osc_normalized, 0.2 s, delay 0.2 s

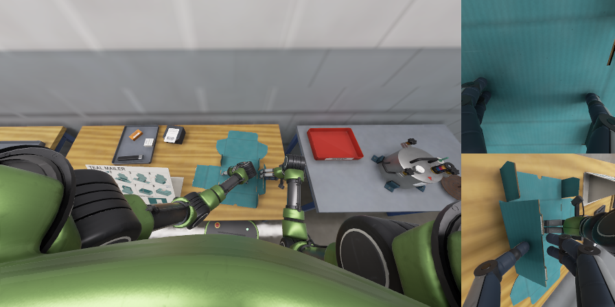R 401 -146 146, 0 64 -77, 0 77 64, 27, tips 0 -23 146, 12 21 146, -12 21 146. L 421 22 11, 7 -2 -100, 15 99 -1, 126, tips 0 83 140, 12 -83 141, -12 -81 142. Base. Camera 92 7 983, 46 6 -89, 12 -99 0

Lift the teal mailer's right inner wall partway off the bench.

[0.000, 0.000, 0.000, 0.000, 0.000, 0.000, 0.61, 0.000, 0.006, -0.002, 0.000, 0.000, 0.000, 0.000, 0.000, 0.000, 0.000, 0.002, 0.000, 0.000, 0.000, 0.000, -1.00, 0.000, 0.006, -0.006, 0.000, -0.007, -0.006, 0.000, -0.007, 0.000, 0.000, 0.000, 0.000]
